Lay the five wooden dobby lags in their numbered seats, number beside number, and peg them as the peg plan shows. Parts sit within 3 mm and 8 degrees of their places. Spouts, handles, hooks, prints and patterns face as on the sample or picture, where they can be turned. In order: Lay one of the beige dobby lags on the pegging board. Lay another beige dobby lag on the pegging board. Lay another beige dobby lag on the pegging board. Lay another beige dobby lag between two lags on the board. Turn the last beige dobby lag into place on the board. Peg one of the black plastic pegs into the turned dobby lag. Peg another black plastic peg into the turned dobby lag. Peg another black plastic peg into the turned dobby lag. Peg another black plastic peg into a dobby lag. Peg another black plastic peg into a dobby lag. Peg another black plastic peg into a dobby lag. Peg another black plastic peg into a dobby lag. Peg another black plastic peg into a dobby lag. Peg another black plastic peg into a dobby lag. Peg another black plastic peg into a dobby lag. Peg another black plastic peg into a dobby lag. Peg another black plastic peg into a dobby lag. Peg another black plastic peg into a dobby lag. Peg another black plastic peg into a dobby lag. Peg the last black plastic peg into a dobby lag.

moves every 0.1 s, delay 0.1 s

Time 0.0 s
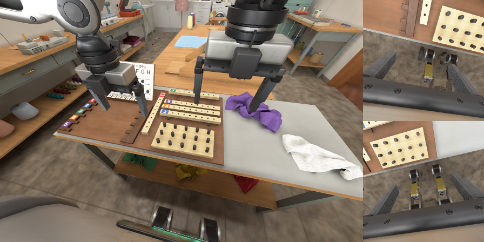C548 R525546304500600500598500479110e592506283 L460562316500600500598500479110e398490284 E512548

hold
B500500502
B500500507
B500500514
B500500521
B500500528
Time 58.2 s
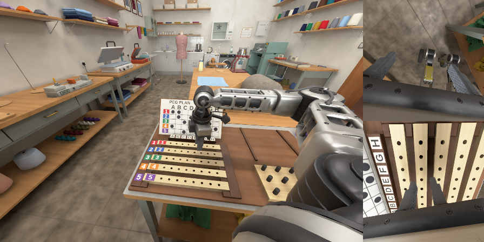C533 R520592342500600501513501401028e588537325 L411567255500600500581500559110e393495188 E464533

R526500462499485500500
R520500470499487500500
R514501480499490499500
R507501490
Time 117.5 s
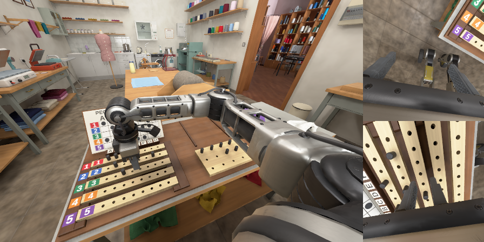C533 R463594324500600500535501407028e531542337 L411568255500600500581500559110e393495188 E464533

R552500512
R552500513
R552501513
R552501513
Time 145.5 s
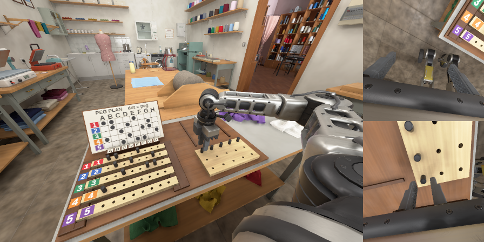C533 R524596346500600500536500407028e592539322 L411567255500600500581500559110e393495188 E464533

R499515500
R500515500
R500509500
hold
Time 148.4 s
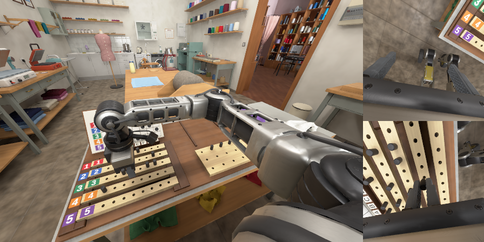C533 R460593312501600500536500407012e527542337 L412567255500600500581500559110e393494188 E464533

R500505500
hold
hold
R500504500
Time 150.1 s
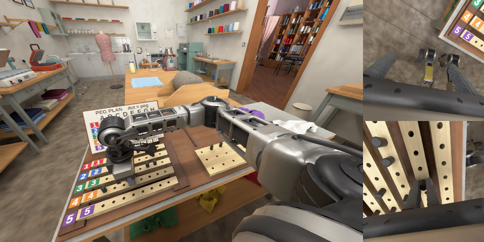C533 R458602312500600500536500407013e526547336 L411567255500600500581500559110e393495188 E464533

R500500500
hold
R500497500
R500489500
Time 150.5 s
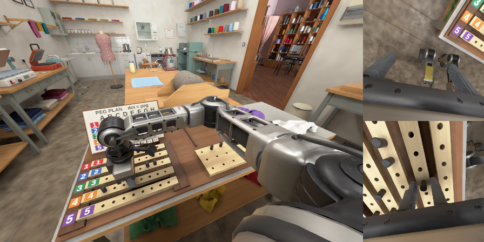C533 R458602312500600500536500407028e526547336 L411567255500600500581500559110e393495188 E464533

R503480501
R517479509
R533484517
R544491523
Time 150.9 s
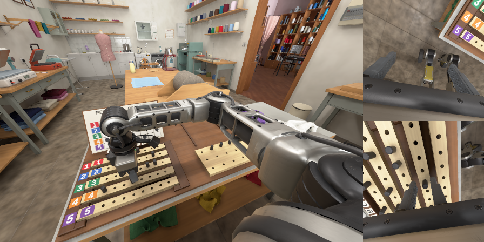C533 R463595314500600500535500406028e529544337 L412567255500600500581500559110e393495188 E464533

R548497524
R549500524
R549501525
R549501525
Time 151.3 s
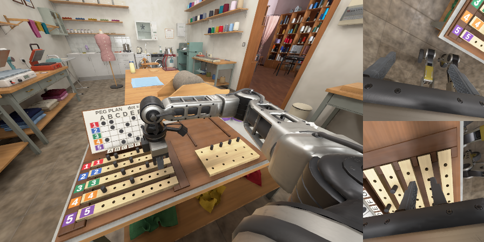C533 R484593324500600500536500407028e552543338 L411567255500600500581500559110e393495188 E464533

R549500525
R549500525
R549500525
R549500525500500500500
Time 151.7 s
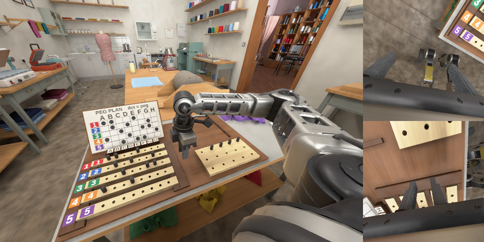C533 R505594335500600500536500407028e575541332 L411567255500600500581500559110e393495188 E464533

R549500525
R549501525
R546501524
R536504518
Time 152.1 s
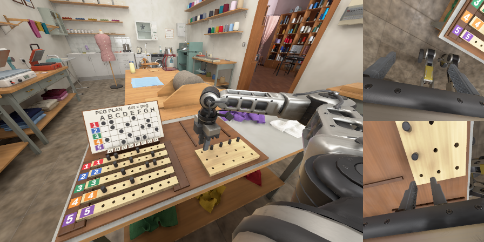C533 R526594346500600500535500407028e592538321 L411567255500600500581500559110e393495188 E464533

R525507512
R512505506
R504502502
hold
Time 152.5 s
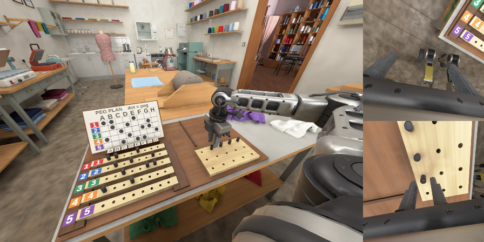C533 R535596351500600500536500407028e598537316 L411567255500600500581500559110e393495188 E464533

hold
hold
hold
R499500500
R498500500
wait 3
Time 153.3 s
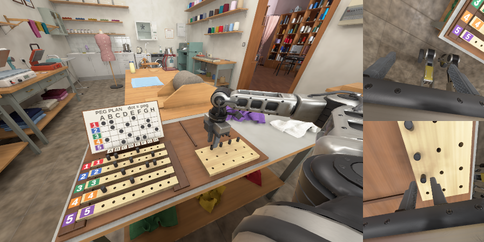C533 R535596351500600500536500407028e598537316 L411567255500600500581500559110e393495188 E464533

R501506500
R501512500
R501515500
R500514500
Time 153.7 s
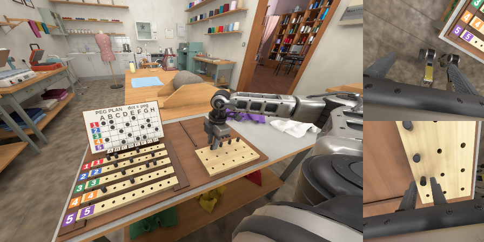C533 R535599350500600500536500407028e598537316 L411567255500600500581500559110e393495188 E464533

R500509500
hold
hold
R500500500500500500472
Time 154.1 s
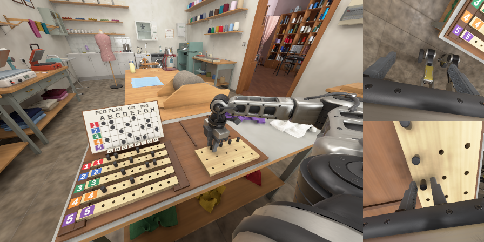C533 R535602350500600500536500407028e598538316 L411567255500600500581500559110e393495188 E464533

hold
hold
hold
R500498500
R500489500
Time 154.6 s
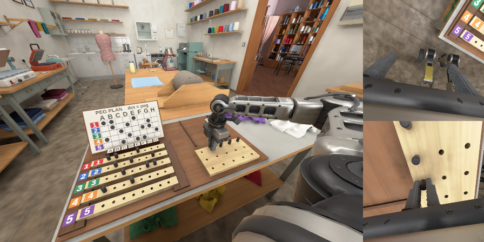C533 R535602350500600500536500407012e598538316 L411567255500600500581500559110e393495188 E464533

R498479499
R487473493
R475475485
R463485478e480500519
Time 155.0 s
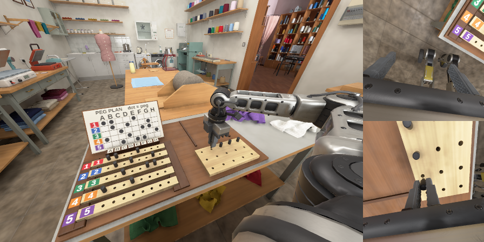C533 R533594349500600500535500406012e597537317 L411567255500600500581500559110e393495188 E464533

R455495474e473501524
R452500473
R452500472
R451500472
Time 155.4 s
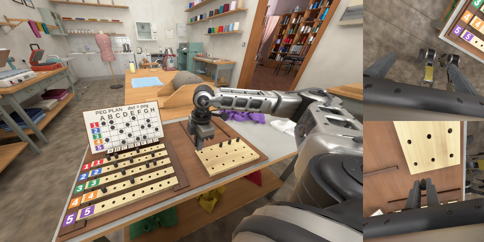C533 R515591339500600500536500407012e586538326 L412568255500600500581500559110e393495188 E464533

R451500472
R452501472
R456503474e453501514
R470511483e466503507
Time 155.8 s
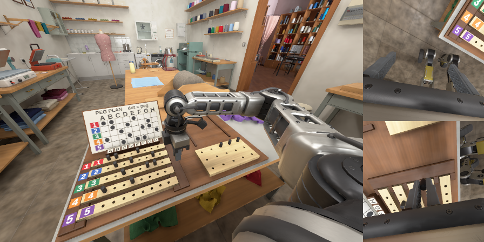C533 R494591327500600500536500407012e565541336 L411567255500600500581500559110e393495188 E464533

R485516492
R495513497
hold
hold
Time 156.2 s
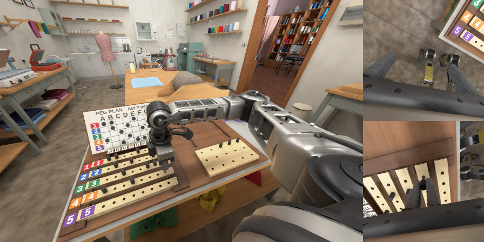C533 R485597322500600500536500407012e556544337 L411568255500600500581500559110e393495188 E464533

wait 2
R500500500
R500503500
R500507500
R500509500
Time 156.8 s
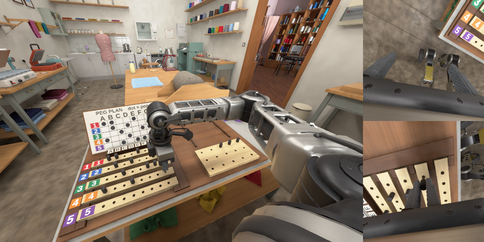C533 R485597322500600500536500407012e556544338 L411568255500600500581500559110e393495188 E464533

R500509500
R500509500
R500510500
R501512500
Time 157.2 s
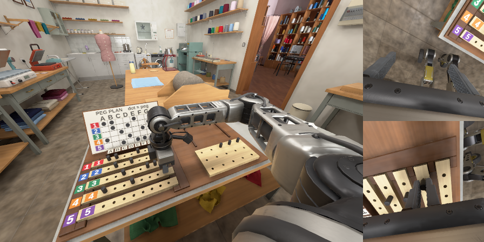C533 R485600322500600500536500407012e556546337 L411568255500600500581500559110e393495188 E464533

R501514500
R501514500
hold
hold
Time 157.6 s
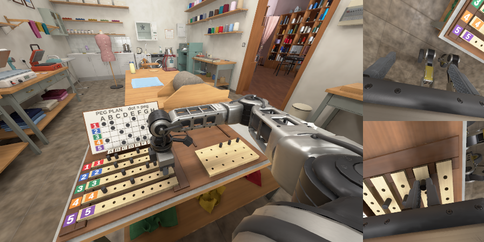C533 R485603322499600500536501407012e556547337 L411568255500600500581500559110e393495188 E464533

R501505500
R501502500499500499516
hold
R500500500500500500500
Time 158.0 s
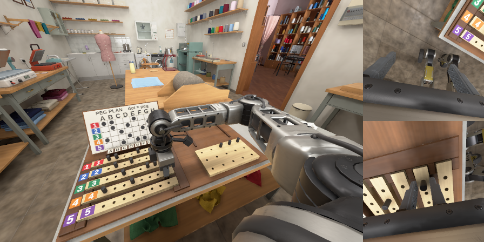C533 R486603322500600500536500407028e556547337 L411568255500600500581500559110e393495188 E464533

hold
R500498500
R500490500
R502481501
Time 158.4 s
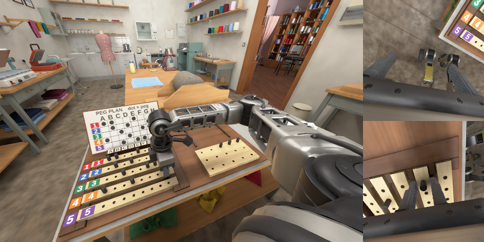C533 R486603322500600500536500407028e556547337 L411568255500600500581500559110e393495188 E464533

R515479508
R529483516
R540491522
R544497524
